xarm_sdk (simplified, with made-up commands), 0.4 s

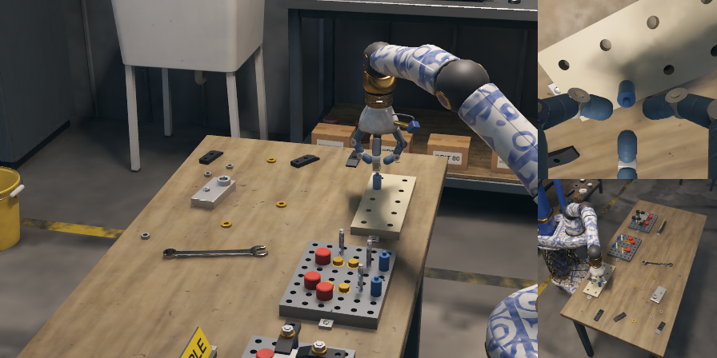R 367 -507 78, -1 1 -100, 94 34 -1, 29, tips 0 -22 132, 20 11 132, -19 11 132. Base. Camera 597 1323 944, 1 -90 -44, -100 0 -2
arm.set_servo_cartesian([367.2, -507.4, 78.0, -179.6, -0.5, 109.9])
arm.set_gripper_position(175)
arm.move_thumb(0.0, -22.4, 132.2)
arm.move_index(20.0, 11.5, 132.5)
arm.move_middle(-19.4, 11.1, 132.2)
base.move(0.0, 0.0, 0.0)

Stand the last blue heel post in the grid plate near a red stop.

arm.set_servo_cartesian([367.8, -509.7, 67.5, -179.4, 0.1, 110.4])
arm.move_thumb(0.0, -22.6, 132.3)
arm.move_index(19.2, 10.8, 132.4)
arm.move_middle(-19.0, 10.8, 132.1)
